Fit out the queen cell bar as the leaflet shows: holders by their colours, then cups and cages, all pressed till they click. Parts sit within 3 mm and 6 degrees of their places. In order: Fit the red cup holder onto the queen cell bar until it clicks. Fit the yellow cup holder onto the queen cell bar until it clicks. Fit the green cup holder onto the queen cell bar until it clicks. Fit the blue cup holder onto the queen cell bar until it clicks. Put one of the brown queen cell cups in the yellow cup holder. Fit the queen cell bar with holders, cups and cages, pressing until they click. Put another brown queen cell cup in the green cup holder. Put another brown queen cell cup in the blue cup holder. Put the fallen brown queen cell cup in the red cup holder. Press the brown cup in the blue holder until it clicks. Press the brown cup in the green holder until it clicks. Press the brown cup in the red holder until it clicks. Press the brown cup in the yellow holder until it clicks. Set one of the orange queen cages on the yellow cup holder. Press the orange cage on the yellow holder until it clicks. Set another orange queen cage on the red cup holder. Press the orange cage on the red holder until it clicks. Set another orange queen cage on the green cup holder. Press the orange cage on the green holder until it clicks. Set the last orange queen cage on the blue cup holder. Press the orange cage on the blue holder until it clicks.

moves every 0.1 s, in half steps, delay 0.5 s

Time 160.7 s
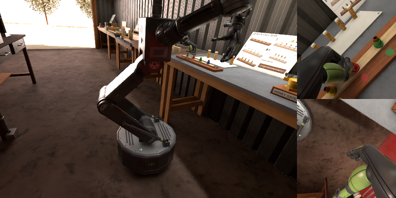C527 R593532457418547467555581480096t515488623i521606624m504606625r487607622l472604602e577483415 L600568597512599500402512486000t534434601i521458563m505460564r490463559l478463555e521511652

L470484564t500498498
L478490547
L486492529
L494494515
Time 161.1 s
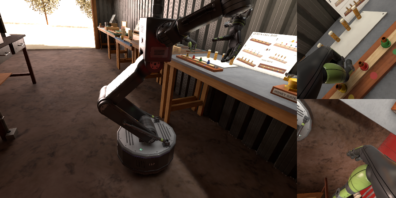C527 R593532457418547467555581480096t515488623i521606624m504606625r487607622l472604602e577483415 L597561604511599501402511486000t535437604i521458563m505460564r490463559l478463555e515511653

L498498504
hold
hold
hold
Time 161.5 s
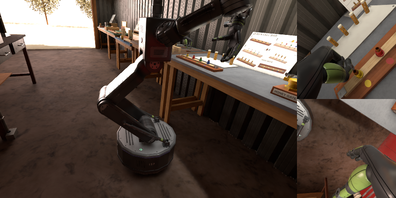C527 R593532458418547467555581480096t515488623i521606624m504606625r487607622l472604602e577483415 L591558617511599501402511486000t535435603i521458563m505460564r490463559l478463555e497517653

hold
hold
L501498498
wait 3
L497516501
L497532503
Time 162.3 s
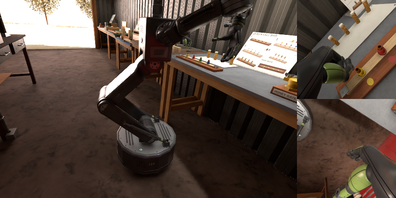C527 R593532458418547467555581480096t515488623i521606624m504606625r487607622l472604602e577483415 L591558618511599501402511486000t535435603i521458563m505460564r490463559l478463555e495518653

L497538501
L498532499
L499526497
L499518497
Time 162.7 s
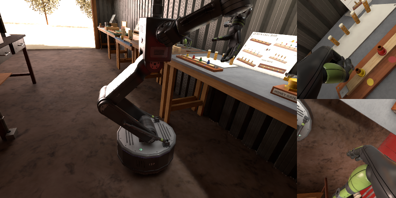C527 R593532458418547467555581480096t515488623i521606624m504606625r487607622l472604602e577483415 L591558618511599501402512486000t535435603i521458563m505460564r490463559l478463555e496517653

L500512500
L500514500
L499518502
L499522502t499502502
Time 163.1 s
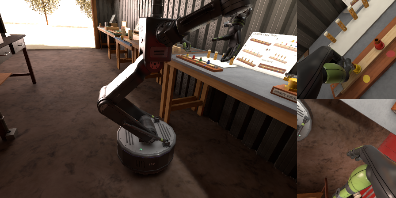C527 R593532458418547467555581480096t515488623i521606624m504606625r487607622l472604602e577483415 L591567618511599501402511486000t535435603i521458563m505460564r490463559l478463555e495518653

L499522502t499502503
hold
hold
L501506503t499504505
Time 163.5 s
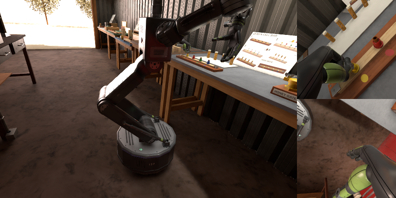C527 R593532457419548467555581480096t515488623i521606624m504606625r487607622l472604602e577483415 L591568618512599501402512486000t535433600i521458563m505460564r490463559l478463555e495518653

L501492503t499504506
L502472501t499505506
L500454500
L498452499t500500499
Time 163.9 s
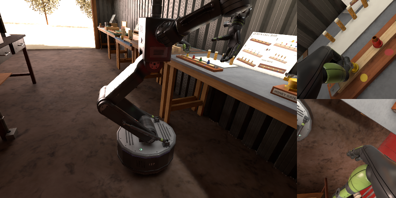C527 R593532457419548467555581480096t515488623i521606624m504606625r487607622l472604602e577483415 L591569618513599501402513486000t535432598i521458563m505460564r490463559l478463555e494519653

L499462497t500498498
L501478498t500498498
Lt500498498
hold
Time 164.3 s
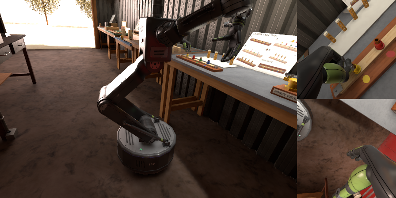C527 R593532458418547467555581480096t515488623i521606624m504606625r487607622l472604602e577483415 L591565618511599501402511486000t534437604i521458563m505460564r490463559l478463555e495518653

Lt500499499
Li500501501
Lt500505506i499506511m500501504
Lt499525519i500500540m500500523r500499501
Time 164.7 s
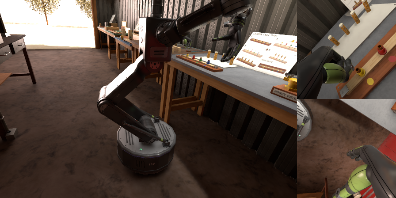C527 R593532458418547467555581480096t515488623i521606624m504606625r487607622l472604602e577483415 L591558618511599501402511486000t534436603i521458563m505460564r490463559l478463555e495518653

Lt494549523i502471559m500474552r500500502l500500501
Lt484560514i503432547m500441554r500499505l501500502
Lt487550502m501444533l500499504
Lt488530496i502468500m501466508
Lt493513496i501490497m501482499l500499502
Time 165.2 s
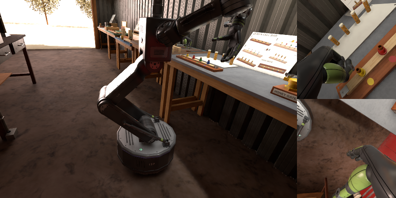C527 R593532458418547467555581480096t515488623i521606624m504606625r487607622l472604602e577483415 L591558618511599501402511486000t535439607i520463570m505461567r490463559l478463555e495517653

Lr500499501l501499501
Lr500499501
Lt499501500i500496499m500498500r500499501
Lr500499501
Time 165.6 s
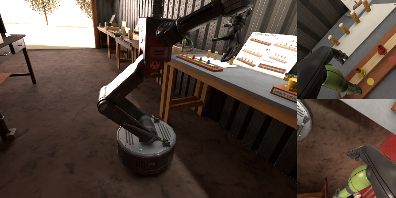C527 R593532458418547467555581480096t515488623i521606624m504606625r487607622l472604602e577483415 L591558618511599501402511486086t521504625i523400626m506407626r490462563l478462558e495517653

Lr500499501
hold
hold
hold
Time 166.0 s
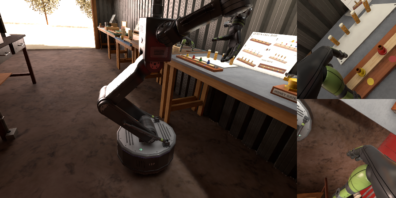C527 R593532458418547467555581480096t515488623i521606624m504606625r487607622l472604602e577483415 L591558618511599501402511486096t516512623i524398626m506394625r490461565l479461559e495517653

L509490504t500484502i500511501m500511500
L525480508500498500500t500483502i500512501m500512500
L550480515500494500500t500486501i500511500m500512500
L575482523499490502500t500491499i500509499m500512500
L588484529500488504500t500490499i500510499m500512500
L591482531501488503500t500488500i500511500m500512500
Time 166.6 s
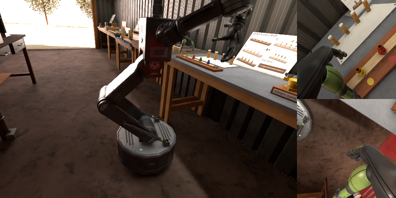C527 R593532458418547467555581480096t515488623i521606624m504606625r487607622l472604602e577483415 L591558618511599501402511486096t515513623i524395625m506393625r490460566l479461559e495517653

L590482530499488502500t500488500i500513500m500512500
L590484530499488502500t500501500i500501500m500501500e581472485
L590484530500486500500t500496500i500502500m500502500r500500499l500500499e580474480
L590482530502486501500t500498500i500504500m500505500r500500501l500500501e580480476
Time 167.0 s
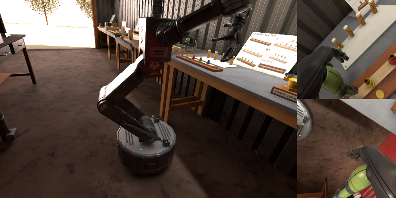C527 R593532458418547467555581480096t515488623i521606624m504606625r487607622l472604602e577483415 L601555621510599501402511482069t515494625i524411626m506409625r490460566l479461559e505514654

L588484529502488501500i500505500m500505500r500500501l500500501e578480470
L586486528500488500500t500500499i500501500m500501500
L576488526500490500500t500493499i500502500m500502499r500500499l500500499
L560496522500490500500t500498500m500502500r500500499
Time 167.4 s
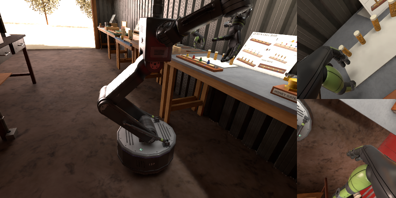C527 R593532458418547467555581480096t515488623i521606624m504606625r487607622l472604602e577483415 L621552628507600501404507473044t515482624i524424625m506422625r490460566l479461559e524508651

L536506513t500496500i500503500m500503500
L515512506500496500500t500502500i501500500m500499500l501500500
L503508503i500499500m500500501r500500501
Li500499500m500500501
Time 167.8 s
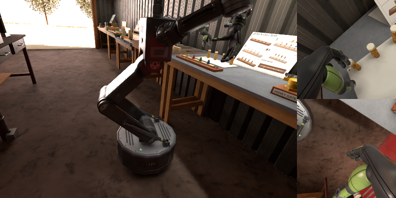C527 R593532458418547467555581480096t515488623i521606624m504606625r487607622l472604602e577483415 L641549634506600502407506464040t515481624i524426625m506426625r490460566l479461560e541504645

Lm500501500
hold
hold
Lt500500501
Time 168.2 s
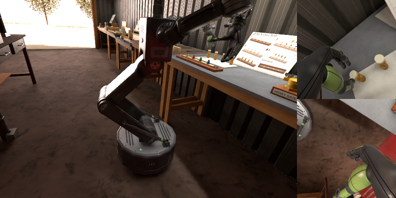C527 R593532458418547467555581480096t515488623i521606624m504606625r487607622l472604602e577483415 L650550637505600502409505459034t515477624i524428625m506428625r490460565l479461559e550504640

L497496501
hold
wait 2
L497512501
L497526501
